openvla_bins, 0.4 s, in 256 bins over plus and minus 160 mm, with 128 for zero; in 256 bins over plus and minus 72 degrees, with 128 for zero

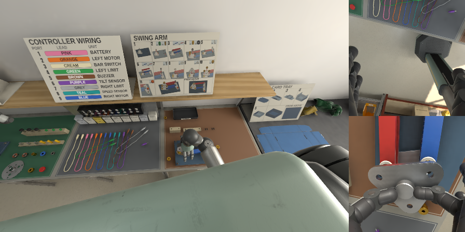R 66 205 764, -5 45 89, 29 86 -42, 19, tips 0 -21 129, 23 78 145, 0 16 130, -23 79 145. L -486 21 269, 0 56 83, 97 -19 13, 126, tips 0 76 145, 23 -74 147, 0 -74 147, -23 -74 147. Base. Head -13 56. Camera 1638, 0 -56 -83

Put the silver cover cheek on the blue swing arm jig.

128 137 141 128 128 128 8 128 128 128 128 128 128 128 128 128 128 128 128 128 128 128 128 128 128 255 128 128 128 128 128 128 128 128 128 128 128 128 128 128 128 128 128
